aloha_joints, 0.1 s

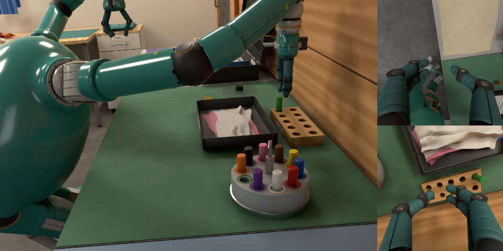R joints 105 93 -46 65 90 -114 -45, 527 -544 140, 0 1 -100, 71 71 1, 22, tips 0 -20 145, 12 19 147, -12 19 146. L joints 145 85 -70 108 -58 113 17, 426 245 233, 1 0 -100, 71 -71 0, 42, tips 0 30 146, 12 -29 147, -12 -29 146. Torso joints 296. Base. Camera -164 -1115 433, 51 76 -40, 81 -58 -7
[2.532, 1.486, -1.225, 1.879, -1.010, 1.967, 0.303, 0.33, 0.000, 0.030, 0.146, 0.012, -0.029, 0.147, -0.012, -0.029, 0.146, 1.835, 1.618, -0.803, 1.128, 1.566, -1.984, -0.788, 0.18, 0.000, -0.020, 0.145, 0.012, 0.019, 0.147, -0.012, 0.019, 0.146, 0.296, 0.000, 0.000, 0.000]

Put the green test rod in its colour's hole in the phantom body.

[2.529, 1.487, -1.226, 1.881, -1.010, 1.964, 0.303, 0.33, 0.000, 0.030, 0.146, 0.012, -0.029, 0.147, -0.012, -0.029, 0.146, 1.896, 1.531, -0.849, 1.095, 1.540, -1.977, -0.820, 0.18, 0.000, -0.020, 0.145, 0.012, 0.019, 0.147, -0.012, 0.019, 0.146, 0.297, 0.000, 0.000, 0.000]
